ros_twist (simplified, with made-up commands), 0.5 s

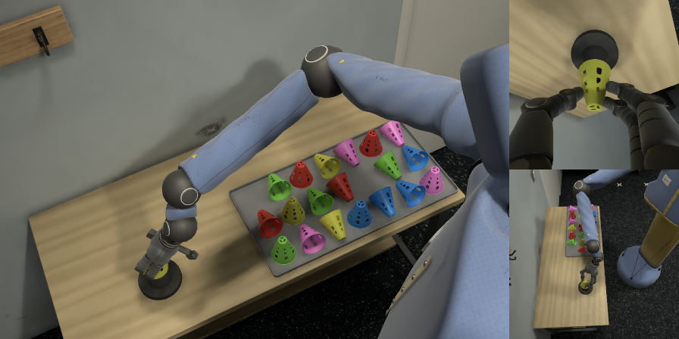R 824 67 137, 48 13 -87, -23 97 2, 32, tips 0 -29 176, 15 29 178, -15 24 178. Base. Camera 56 487 1570, 39 -45 -80, -82 -57 -8

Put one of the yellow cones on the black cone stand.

twist: {linear: {x: -0.003, y: 0.000, z: -0.087}, angular: {x: 0.00, y: 0.00, z: 0.00}}
gripper: {position: 0.018}
thumb: {thumb_x: 0.000, thumb_y: 0.000, thumb_z: 0.000}
index: {index_x: 0.000, index_y: 0.000, index_z: 0.000}
middle: {middle_x: 0.000, middle_y: 0.000, middle_z: 0.000}
cmd_vel: {linear: {x: 0.000, y: 0.000}, angular: {z: 0.000}}
